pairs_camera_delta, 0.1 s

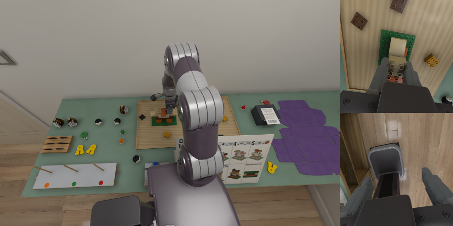R 388 492 430, 0 55 84, 16 83 -54, 94. L 0 -22 902, 0 54 84, 5 84 -54, 31. Base. Head 81 57. Camera 868, 0 -55 -84

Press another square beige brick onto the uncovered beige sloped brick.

R: position x=+0 y=+0 z=+0 | L: position x=-1 y=+1 z=+2 rotation rx=+0.0 ry=+0.0 rz=-0.1 grip=-10 | base forward=+0 left=+0 turn_left=+0.0 | head pan=-0.1 tilt=+0.0
